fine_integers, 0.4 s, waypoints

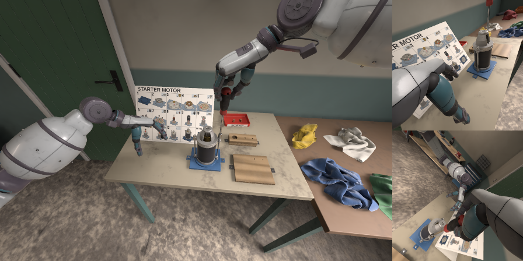R 640 -54 367, 15 9 -98, -16 98 7, 12, tips 14 37 152, 24 81 155, 9 56 78. L 616 244 126, -18 -25 -95, -81 58 0, 111, tips 21 8 153, 34 -123 155, 9 -124 154. Base. Camera 203 7 613, 73 7 -68, 9 -100 0
64004,-5362,36724,-2365,29756,1234,1155,1427,3671,15225,2387,8104,15480,894,5628,7842,61643,24378,12569,13064,-25389,2009,11071,2087,751,15289,3358,-12347,15474,895,-12373,15450,0,0,0

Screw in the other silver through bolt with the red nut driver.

64169,-5296,36563,-1402,29792,1194,42,2427,6871,14125,2864,4927,14285,897,5612,7872,61831,24445,12560,13066,-25298,2146,11153,2063,699,15325,3339,-12363,15475,900,-12356,15450,22,-27,3
